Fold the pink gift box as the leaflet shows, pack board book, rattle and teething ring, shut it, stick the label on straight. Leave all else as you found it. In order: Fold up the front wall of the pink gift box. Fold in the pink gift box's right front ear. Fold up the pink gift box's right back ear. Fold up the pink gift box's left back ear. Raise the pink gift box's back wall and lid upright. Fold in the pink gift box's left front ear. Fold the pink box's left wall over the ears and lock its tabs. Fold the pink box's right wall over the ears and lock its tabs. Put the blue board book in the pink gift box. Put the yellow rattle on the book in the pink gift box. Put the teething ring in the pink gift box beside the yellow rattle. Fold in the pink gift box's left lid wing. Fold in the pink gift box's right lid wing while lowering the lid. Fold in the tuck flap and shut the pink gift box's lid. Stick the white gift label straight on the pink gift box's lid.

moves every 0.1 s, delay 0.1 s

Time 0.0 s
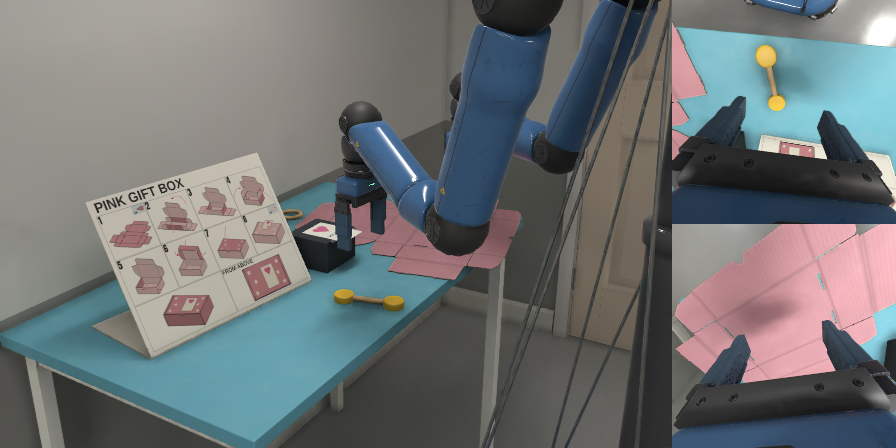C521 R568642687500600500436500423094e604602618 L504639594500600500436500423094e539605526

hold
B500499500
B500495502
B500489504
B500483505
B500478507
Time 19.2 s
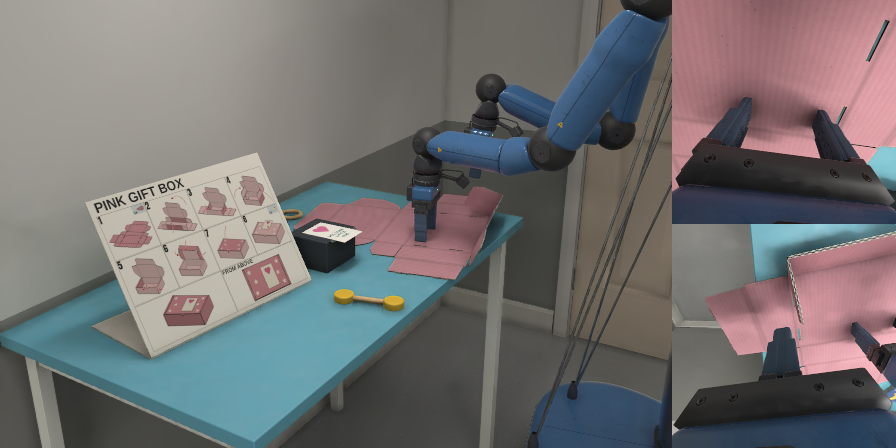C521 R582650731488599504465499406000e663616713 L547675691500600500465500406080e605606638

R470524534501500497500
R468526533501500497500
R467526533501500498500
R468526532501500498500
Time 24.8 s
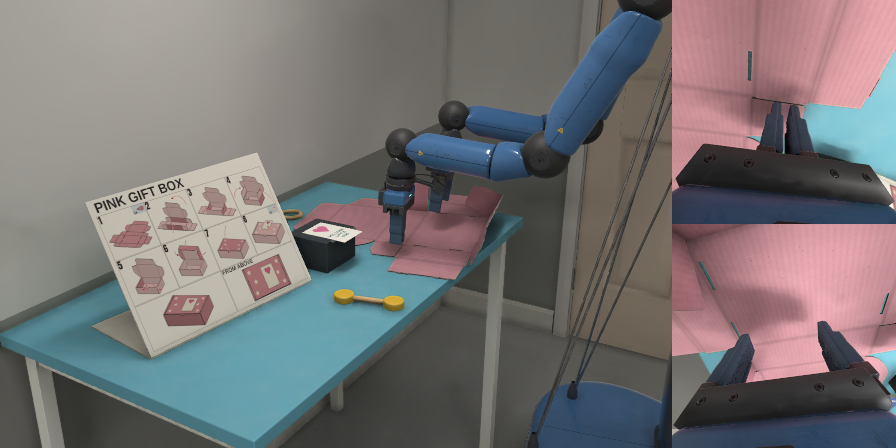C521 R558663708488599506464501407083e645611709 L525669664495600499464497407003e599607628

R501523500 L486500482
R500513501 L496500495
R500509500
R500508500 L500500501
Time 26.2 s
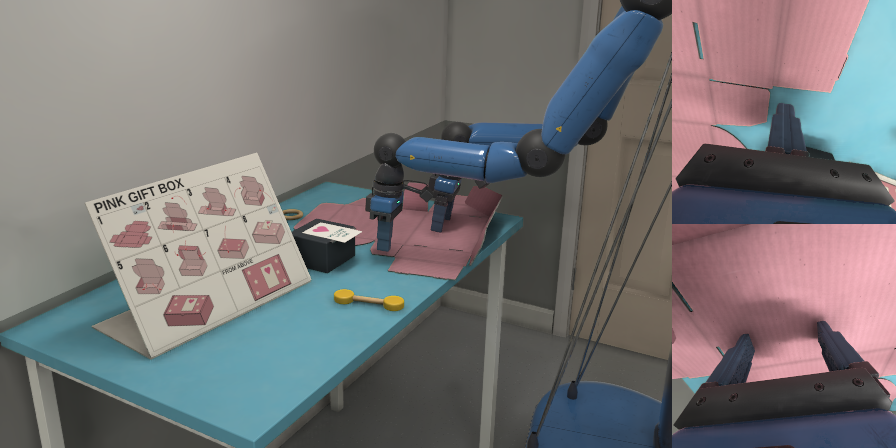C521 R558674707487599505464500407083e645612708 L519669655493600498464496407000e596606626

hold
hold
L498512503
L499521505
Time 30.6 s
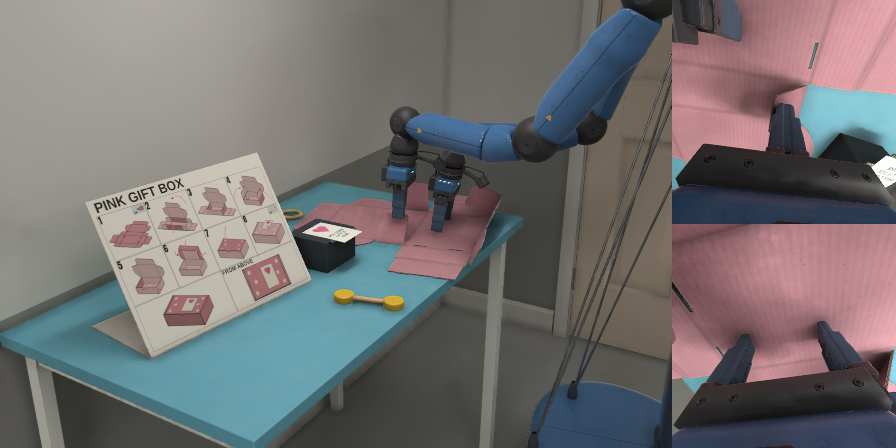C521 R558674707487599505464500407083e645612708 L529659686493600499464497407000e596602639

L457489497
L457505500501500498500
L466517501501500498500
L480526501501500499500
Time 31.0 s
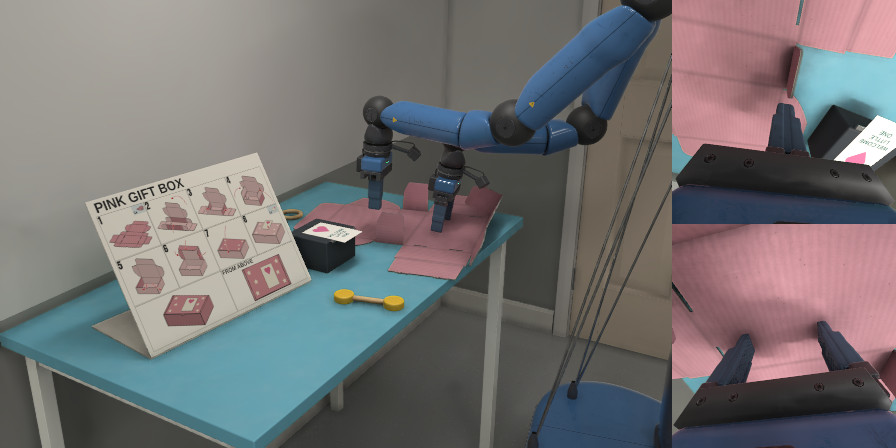C521 R558674707487599505464500407083e645612708 L514655684496600501464499407000e585594642

L493528500
L504516498
L509500496501500502500
L512492495501500504500
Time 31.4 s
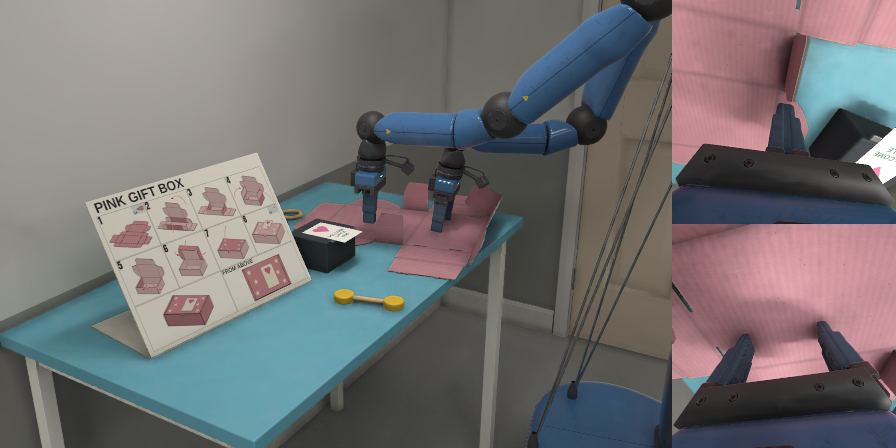C521 R558674707487599505464500407083e645612708 L513662683496600501464500407000e581590643

L513489495502500505500
L517489494502500504500
L520492492501500504500
L523497491501500504500
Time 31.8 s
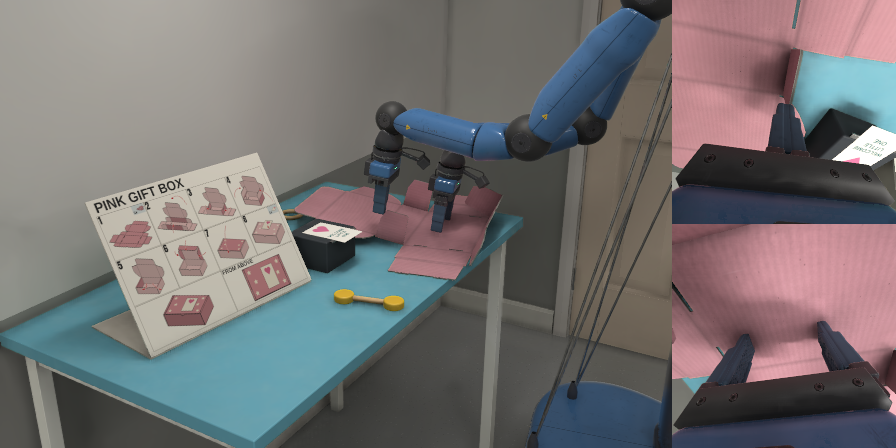C521 R558674707487599505464500407083e645611708 L519655681486599505464500407000e592600637

L524501490502500504500
L524504490501500503500
L523507490501500503500
L520511491501500503500
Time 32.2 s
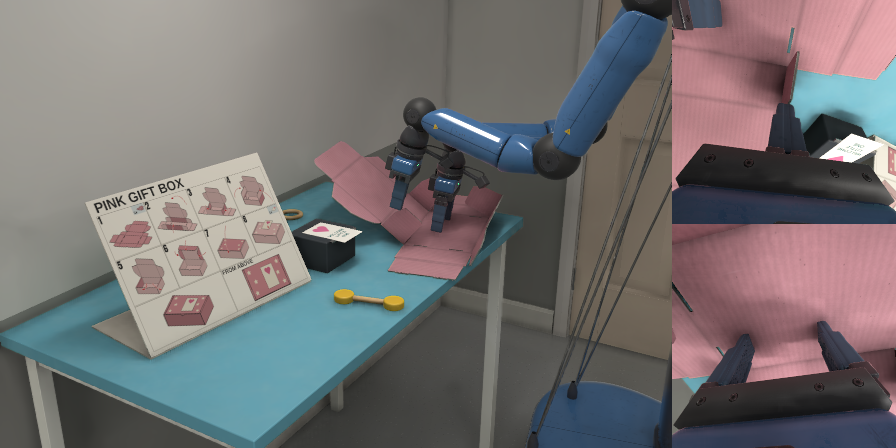C521 R558674707487599505464500407083e645611708 L529652677477597508464500407000e605609630

L518513492501500503500
L516516493501500502500
L512518495501500502500
L509520496501500502500
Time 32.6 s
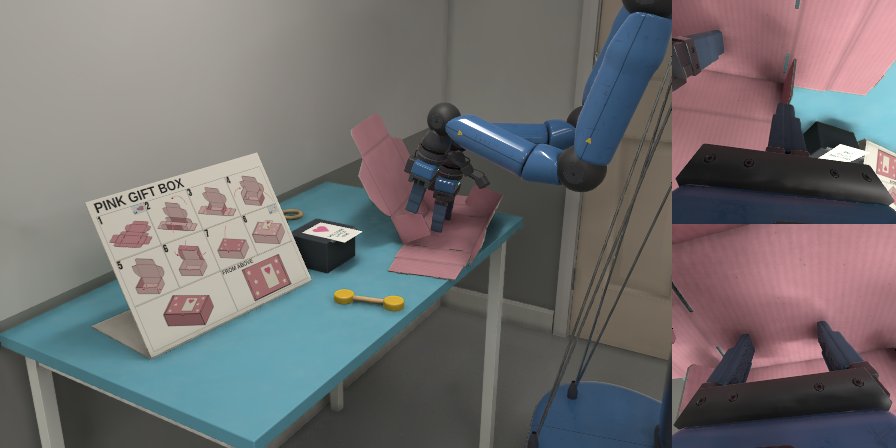C521 R558674707486599505464500407083e645611708 L537653674471595511464500407000e616613623

L505522497
L500520499500500500500
hold
L492515502
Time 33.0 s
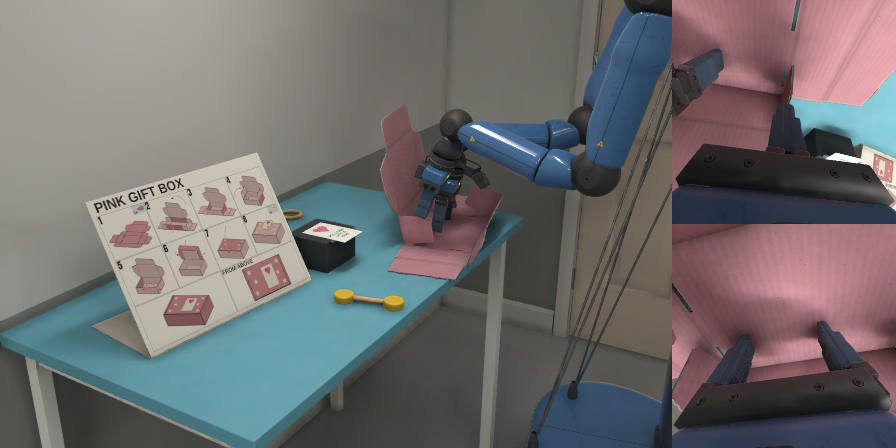C521 R558674707485599506464500407083e645611708 L542656672469594512464500407000e622615620

hold
L492515502
L496515500
L500516499
L502516498
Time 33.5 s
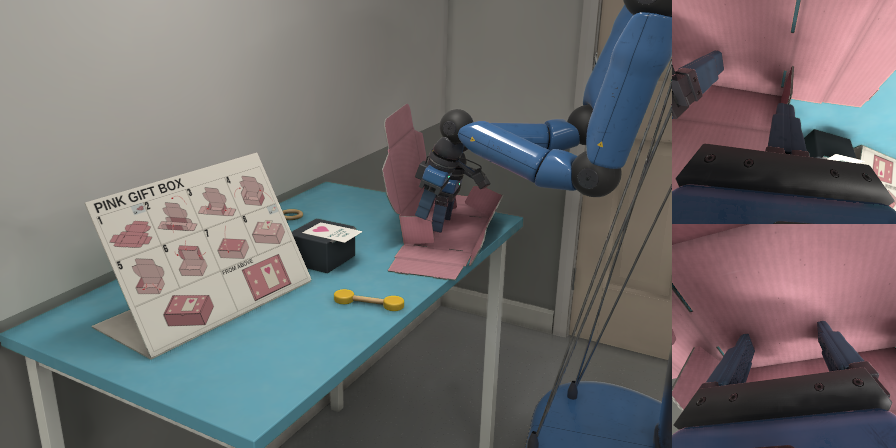C521 R558674707485599506464500407083e645612708 L542656672469595512464500407000e622615619

L503515498
L501513499
hold
L495508501
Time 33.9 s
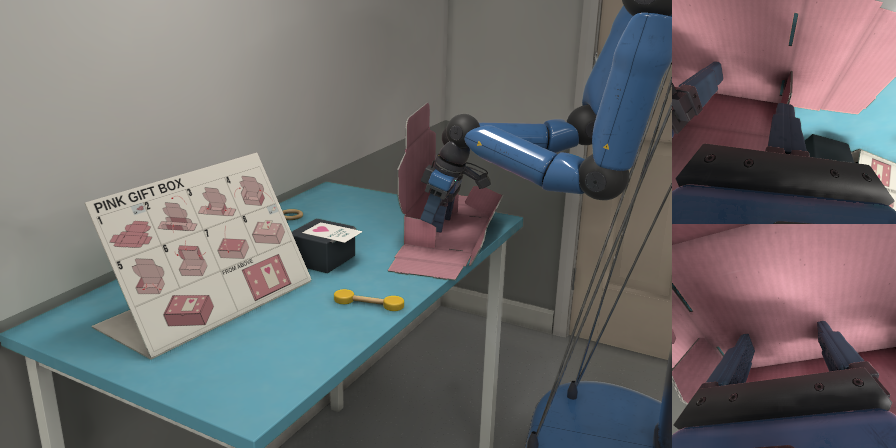C521 R558674707486599505464500407083e645612708 L545658671469594512464500407000e625616617

hold
hold
R501504500
R501489500500500499493
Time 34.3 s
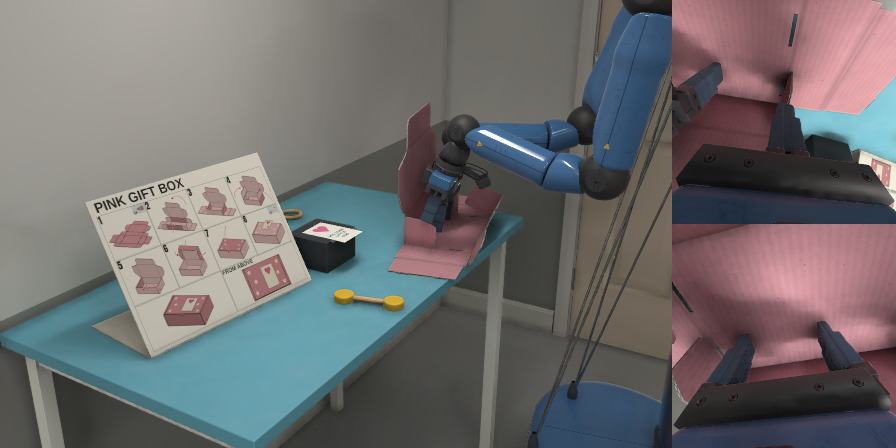C521 R558674707486599505464500407083e645612708 L545658671469594512464500407000e626616617

R500471502
R500458504500500501481
R503455510501500503500
R507458517502500505497
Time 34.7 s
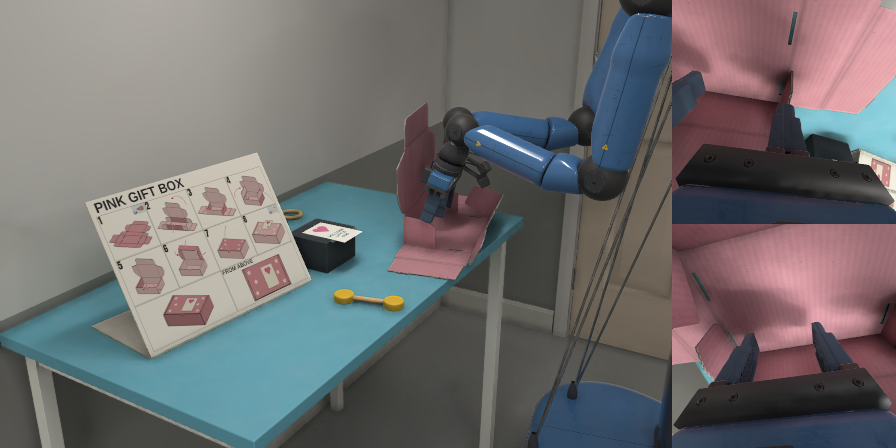C521 R559663707486599505464500407064e646612709 L545658671469594512464500407000e626616617

R513475526504500510500
R518494533506500515496
R520507535507500516500
R521516532506500514493
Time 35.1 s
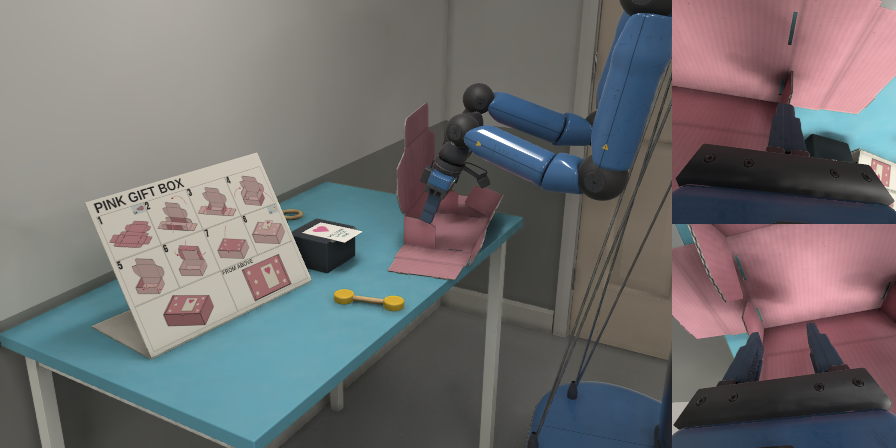C521 R565651718471595511465500406057e660615710 L545658671469594512464500407000e626616617

R517529519
R511538505501500502496
R504539500
R498533501
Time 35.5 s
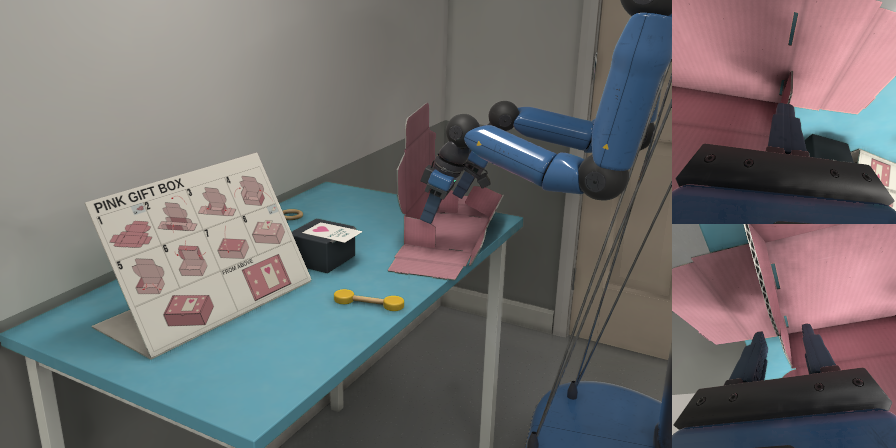C521 R574662726459590515465500406046e676616710 L545658671469594512464500407000e626616617

R490522504501500502500
R483511506501500504488
R484509506501501502500
R487511505501501501483
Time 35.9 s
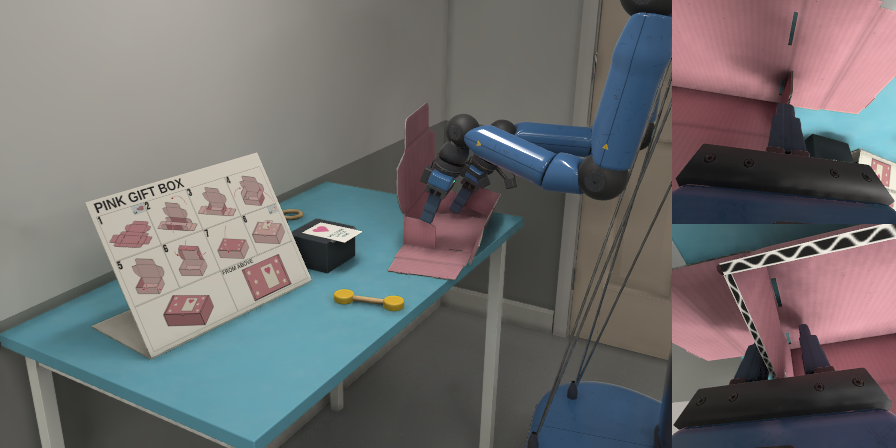C521 R570671728456588516465500406034e675616710 L545658671469594512464500407000e626616617

R493512503
R498513502500500500480
R501515500
R502517500
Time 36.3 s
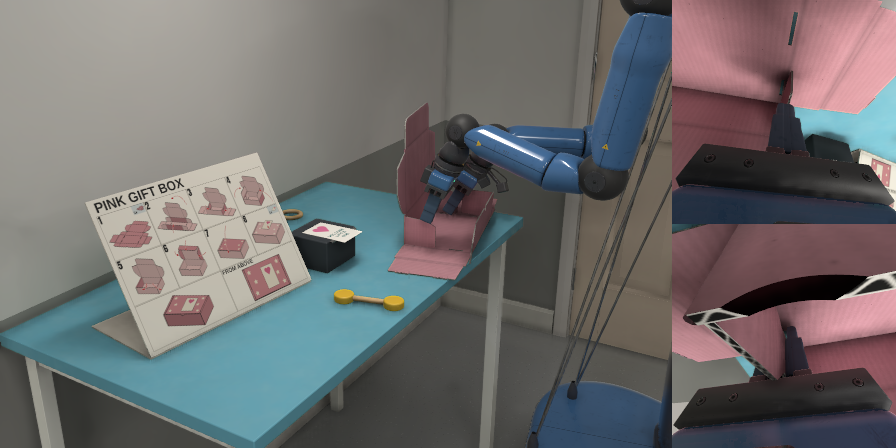C521 R566673729455588517464500407007e671616710 L545658671469594512464500407000e626616617

R502518500
L496507502
L492494504
L491481504
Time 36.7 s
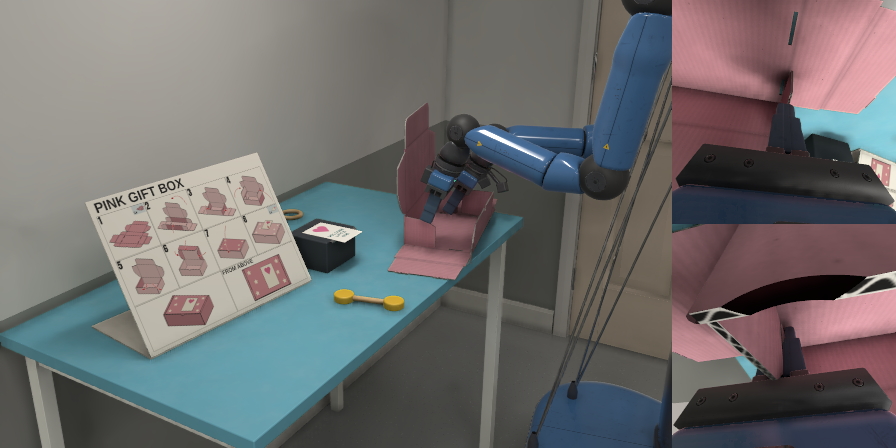C521 R566673729455588517465500406006e671616711 L545658671468594512464500407000e625615617

L508480494499500497500
L531488483498500495500
L542496477497500494500
L544501476497500493500
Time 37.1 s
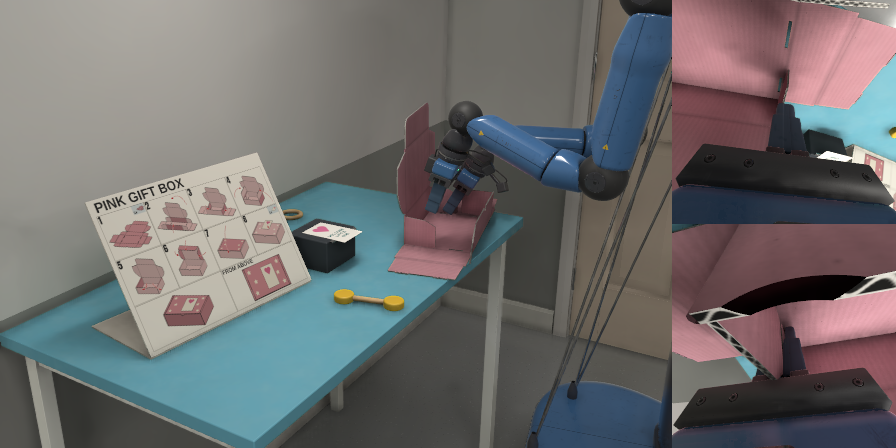C521 R566673729455588517465500406006e671616710 L550650668472595511464500407000e627616616

L544503476497500493500
L544505476497500493500
L541511477497500493500
L535519480498500494500
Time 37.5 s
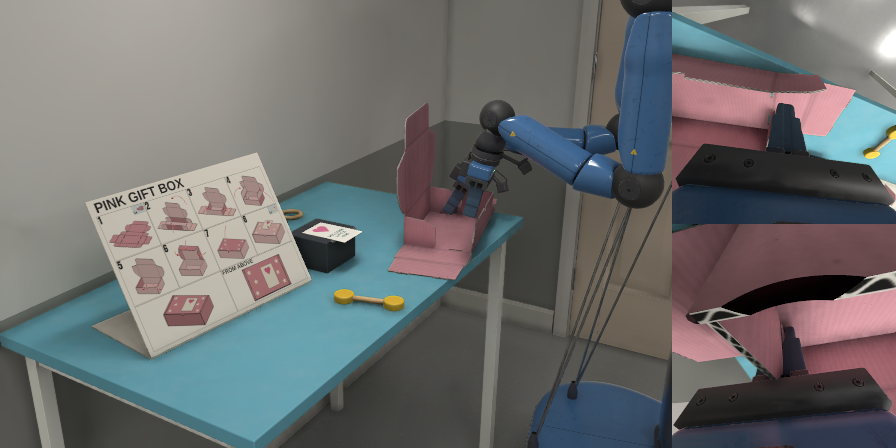C521 R566673729455588517465500406006e671616710 L570651657481598507464500407000e641616605

L517533489499500496500
L498543497
L481536498
L470522495
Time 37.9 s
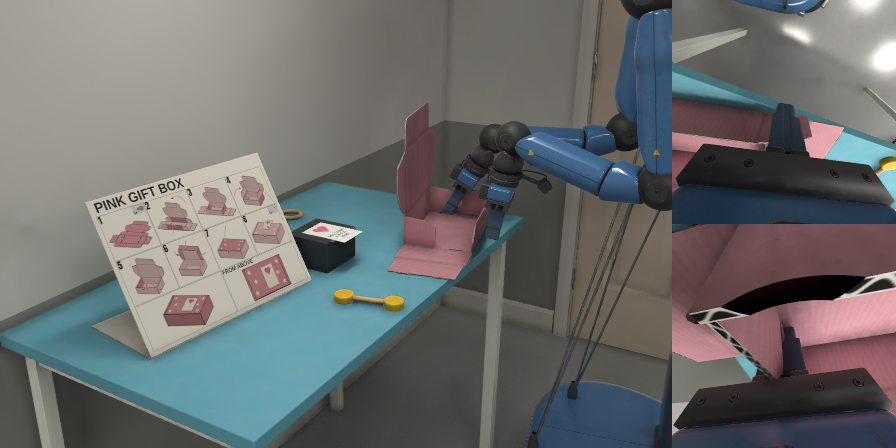C521 R566673729455588517465500406006e671616710 L579664651487599505464500407000e649615599

L466510494
L467503496
L471500510
L476500526
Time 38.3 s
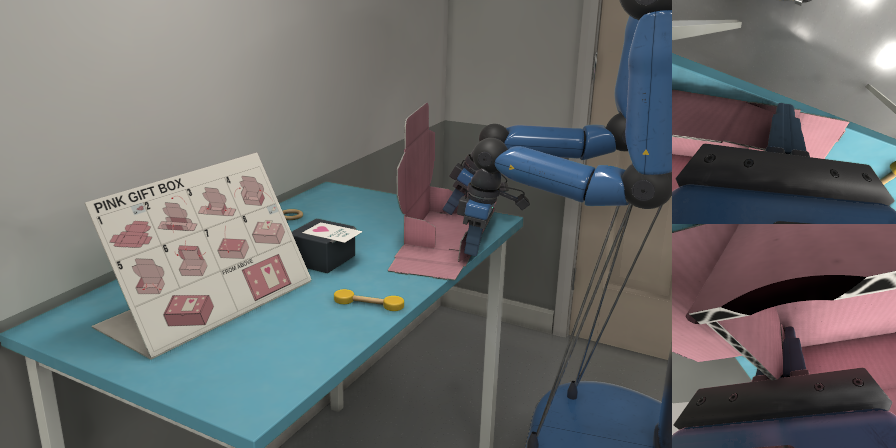C521 R566673729455588517465500406006e671616710 L566670648487599506464501407000e642616606

L480499536
L485498539
L496498537
L507499531
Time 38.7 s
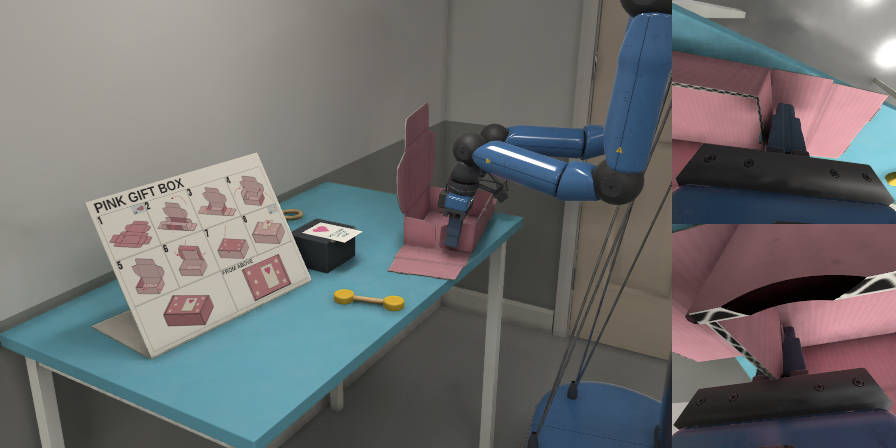C521 R566673729455588517465500406006e671616710 L558669662487599505464500407000e630616613

L517501522
L523503514
L520503508
L513502506
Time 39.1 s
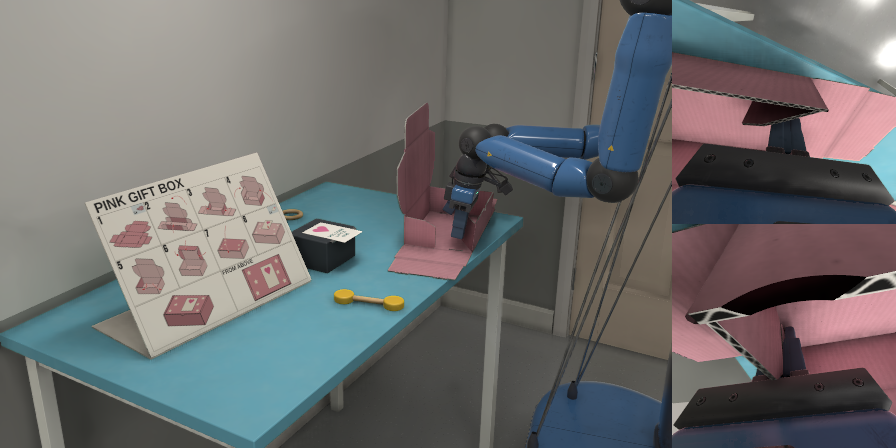C521 R566673729455588517465500406006e671616710 L565669672487599505464500407000e630616615

L506502503
hold
hold
L489489499
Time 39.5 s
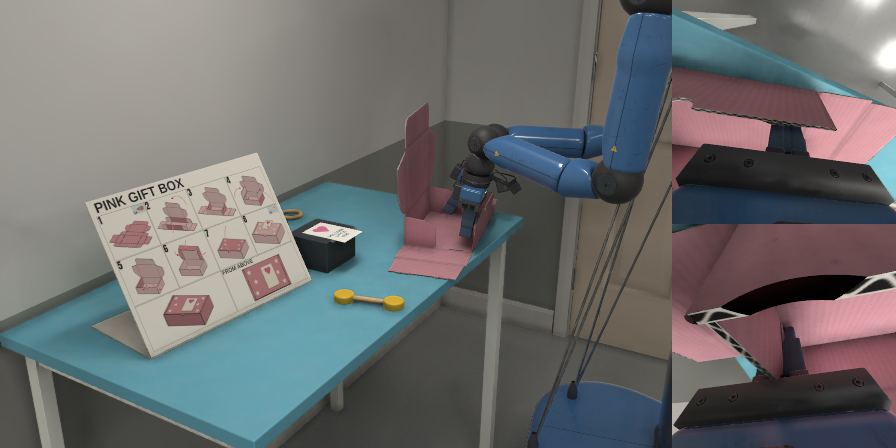C521 R566673729455588517465500406006e671616710 L569669673487599505464500407000e632616613

L478475496499499500500
L473463491
L474460486500500499500
L474476473
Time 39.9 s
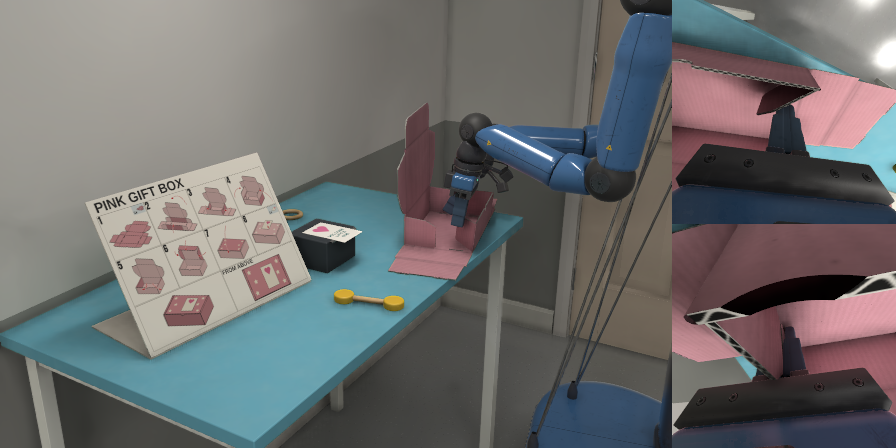C521 R566673729455588517465500406006e671616710 L562659671486599505465500406000e628616616

L472496461499500498500
L472512456497500497500
L473521457497500498500
L473525458497500498500
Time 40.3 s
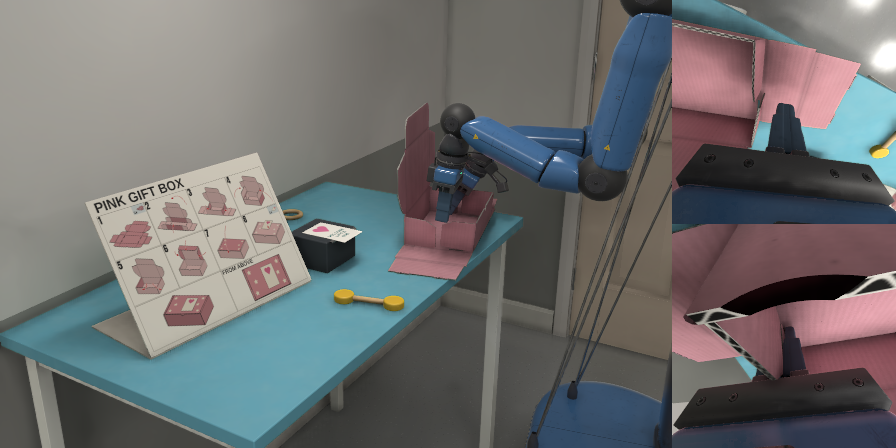C521 R566673729455588517465500406006e671616710 L551654655490599504465500406000e624616616

L473526458497500498500
L472526458497500498500
L474527461497500498500
L482529476
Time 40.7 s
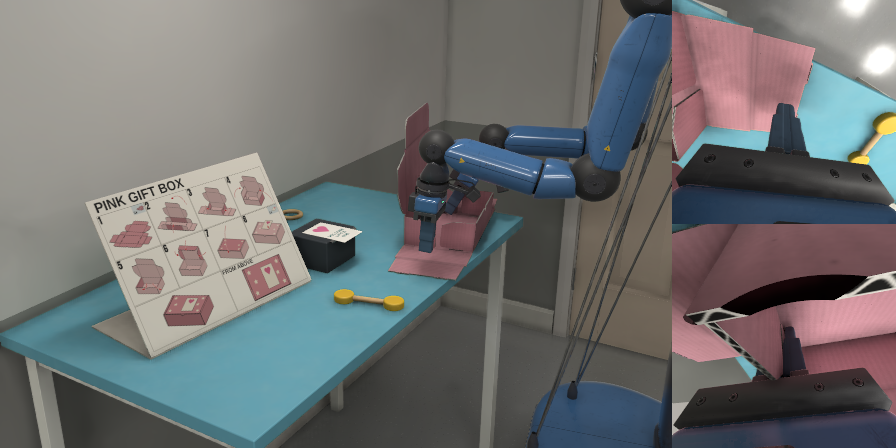C521 R566673729455588517465500406006e671616710 L540665636493600501465498406000e620615614

L492528491
L497518501
L499507505
L499504505499500500500
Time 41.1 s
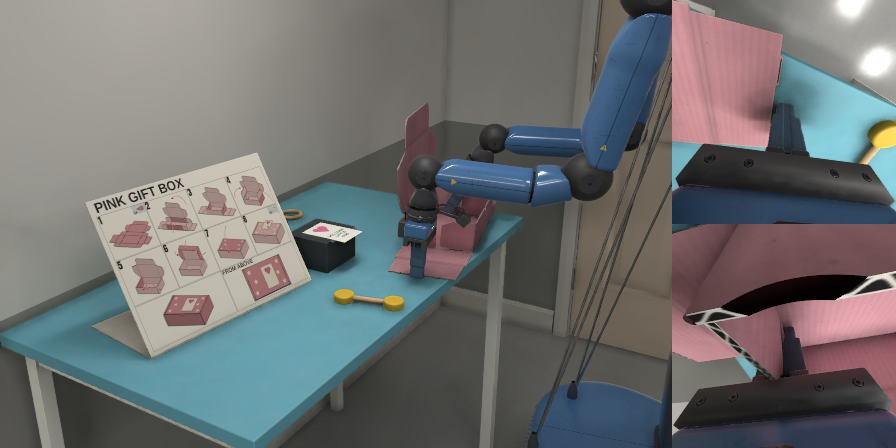C521 R566673729455588517465500406006e671616710 L535675629494600499465497406000e617614613

L499505504
L500504506
L501504509
hold
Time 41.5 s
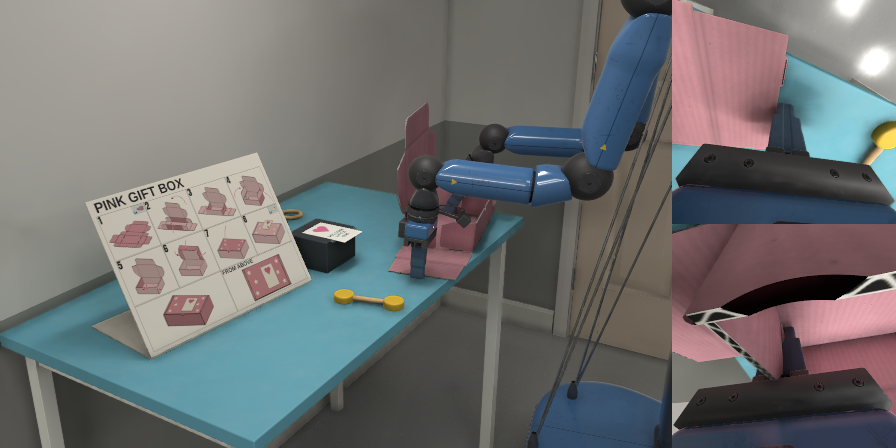C521 R566673729455588517465500406006e671616710 L536675630493600498465496407000e617614614

L501503507
L501494508
L502484510
L503477514
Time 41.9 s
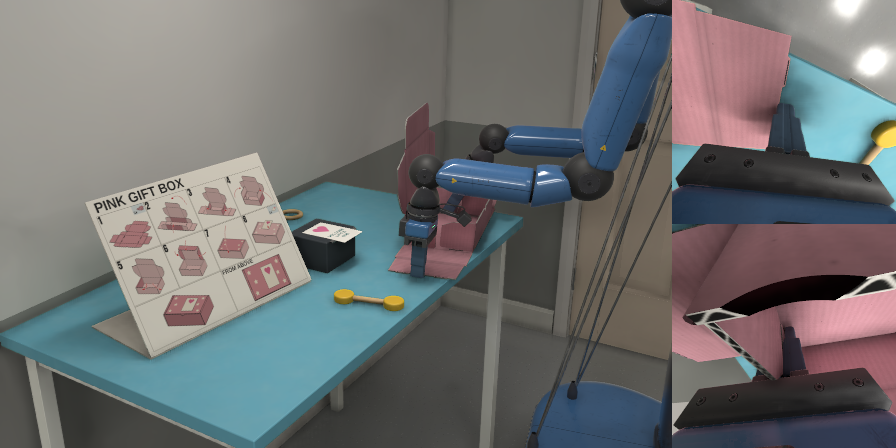C521 R566673729455588517465500406006e671616710 L536674631493600497465495406000e617614614

L505475518
L506478522
L506483522
L500494505
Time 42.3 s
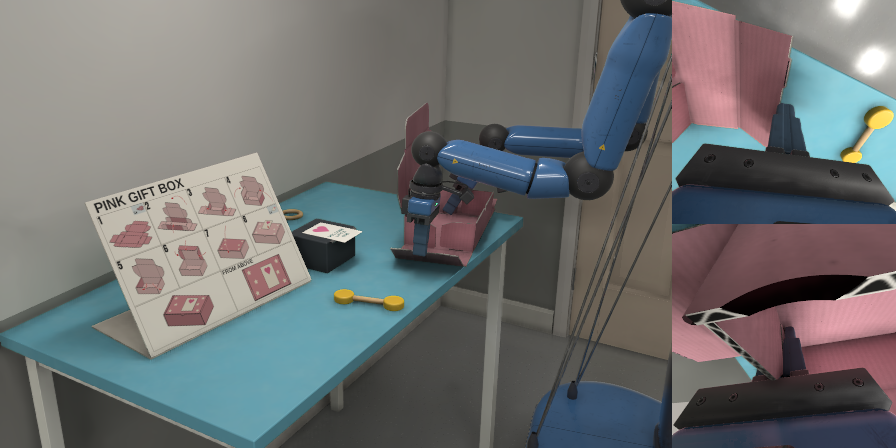C521 R566673729455588517465500406006e671616710 L538662636493600497465495406000e617614615

L492506485
L489516477
L490524479
L493529487
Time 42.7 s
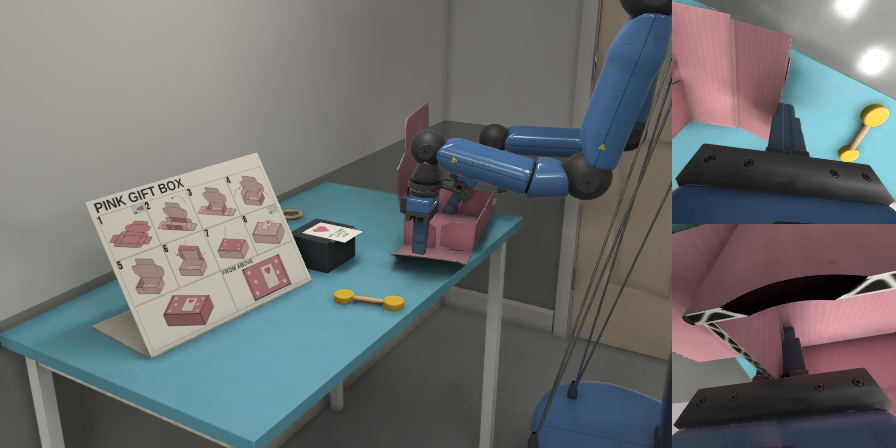C521 R566673729455588517465500406006e671616711 L536663632494600499465496407000e616614614

L496528496
L501515508502500499500
L505499518505500498500
L506486521509500496500
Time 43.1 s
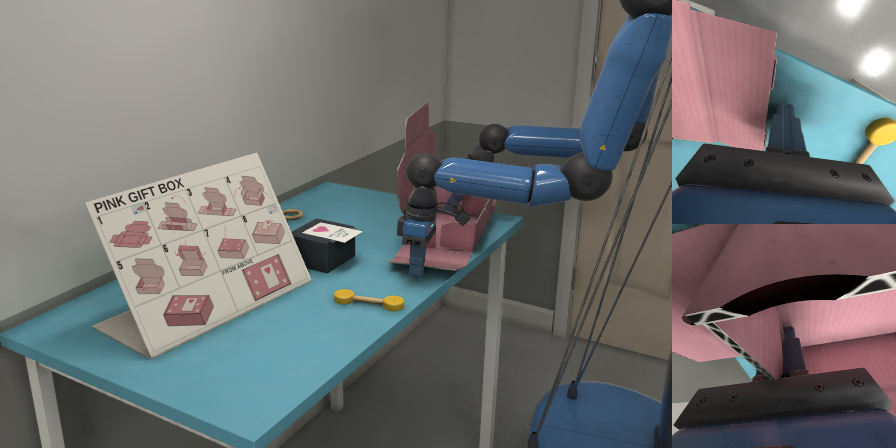C521 R566673729455588517465500407006e671616710 L535673629494600500465498406000e616614614

L506479522513500495500
L509480529516500494500
L511486534516500493500
L510501531512500494500
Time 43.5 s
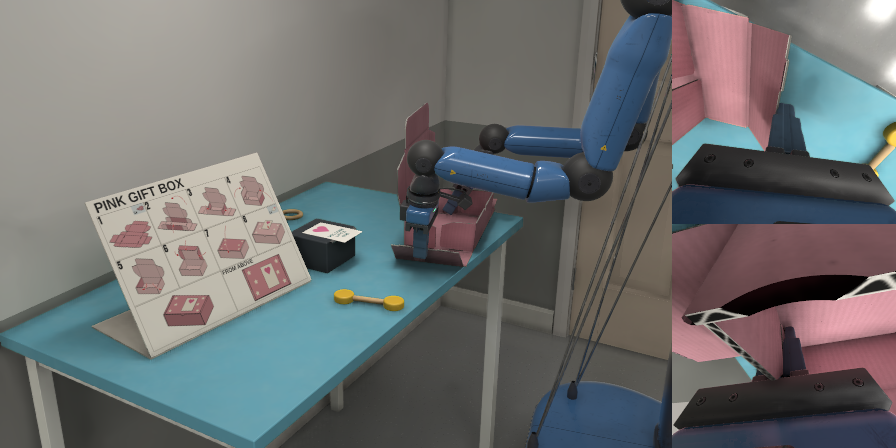C521 R566673729455588517465500406006e671616710 L538664638500598518466517408000e616614613

L507514524508501496500
L504522513
L502528509
L501516509500499502500
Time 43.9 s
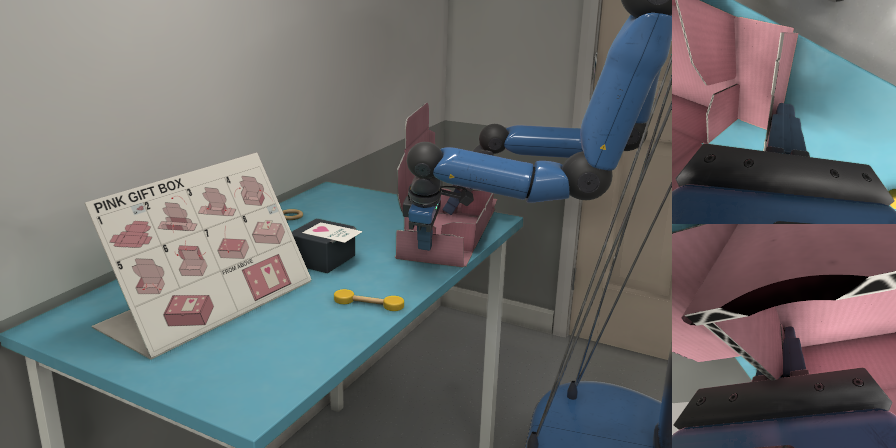C521 R566673729455588517465500406006e671616711 L542666647506595530467530411000e616614614

L501493510500498506500
L503481513500498509500
L504476517500497510500
L505474521500497511500
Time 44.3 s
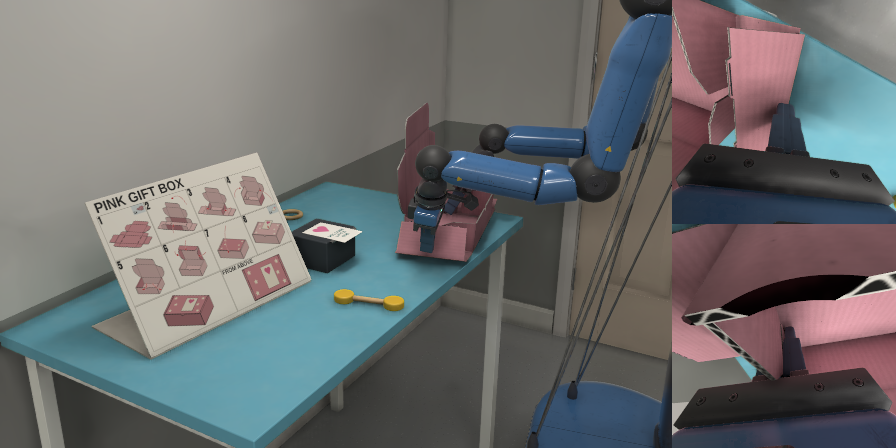C521 R566673729455588517465500407006e671616710 L543666650498595530466527410000e621615613

L506473522501498510517
L503478518501498507500
L500485512500499503540
L497490508500500501535
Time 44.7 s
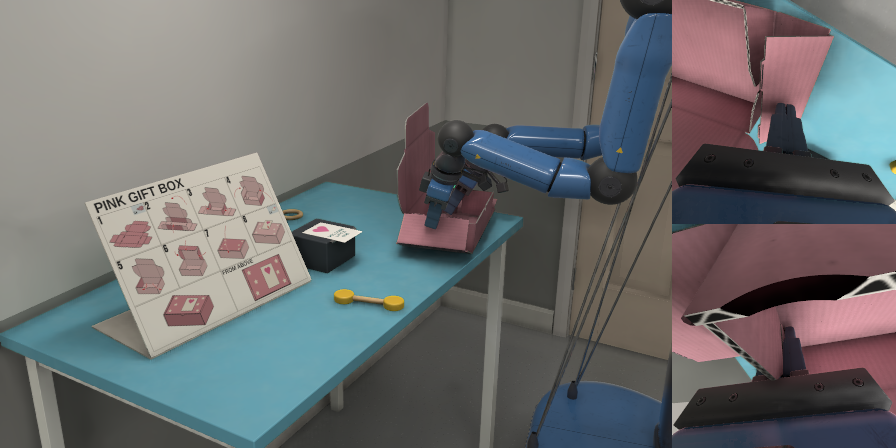C521 R566673729455588517465500407006e671616710 L546655658483594530466522409008e628616612

L497494508500500500540
L500498515500500500531
L503502521501500500527
L505507524
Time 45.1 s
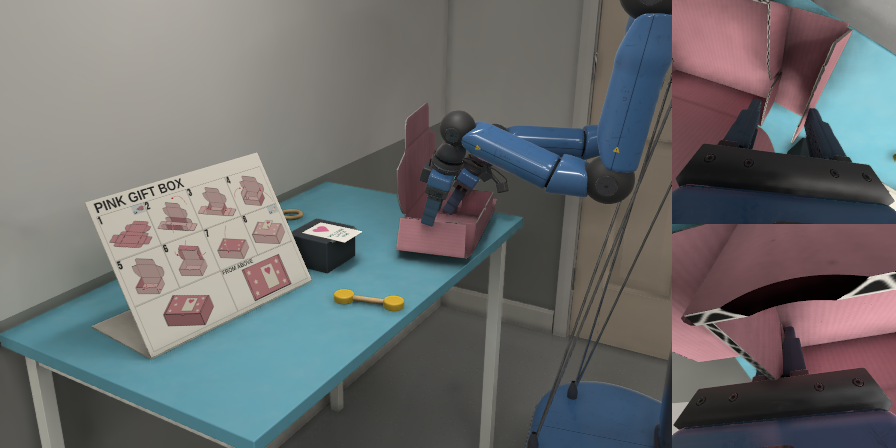C521 R566673729455588517465500407006e671616710 L546651662481594529466522409065e627616613

L505510522
L502508514
hold
L498502502
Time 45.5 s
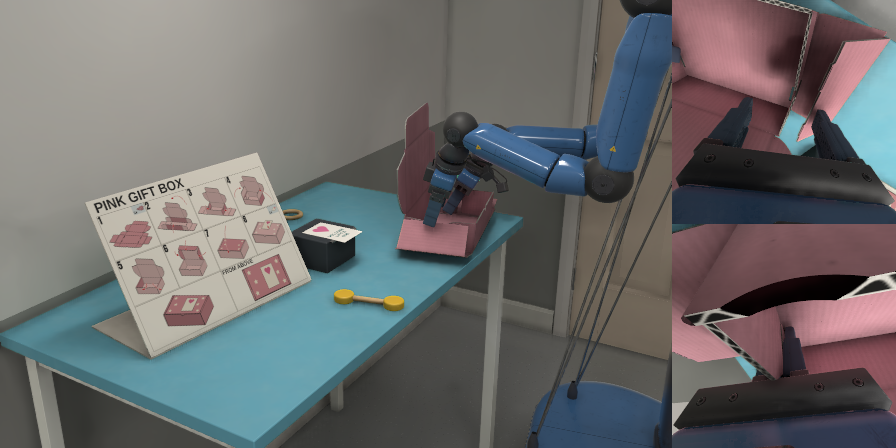C521 R566673729455588517464500407006e671616710 L549654670481594530466522409078e627616614

hold
L498502500500500499500
L496502492499501497500
L493502483498502495500
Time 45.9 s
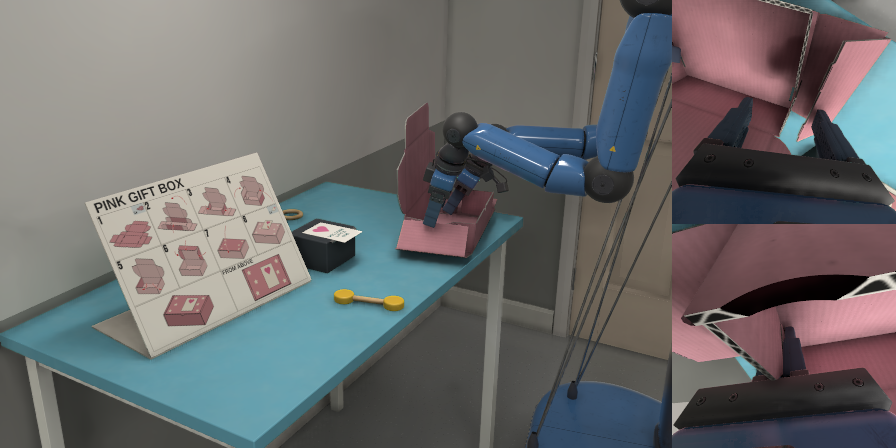C521 R566673729455588517464500407006e671616710 L549654670482594530466523409078e627616614

L491503478498502494500
L490504477497502493497
L488505475496501494497
L487505473495501495500
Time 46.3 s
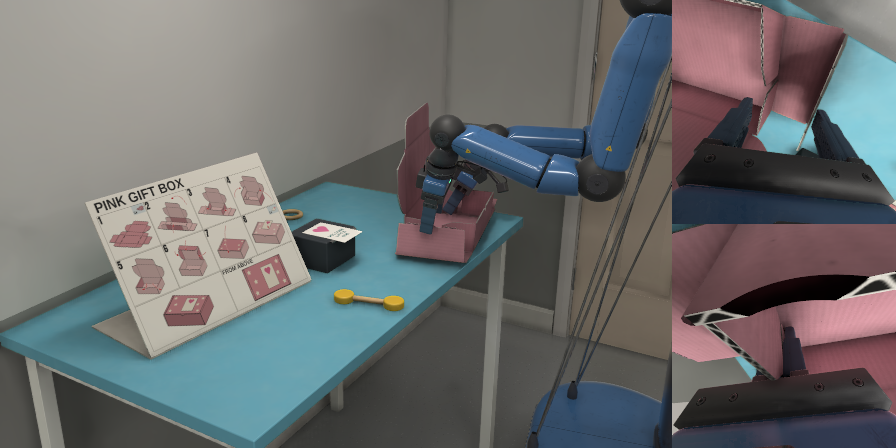C521 R566673729455588517464500407006e671616710 L545655659492596527465522409078e623615615

L486506472494501497490
L486506470493501498465
L485505468492500499500
L485506467492500500465
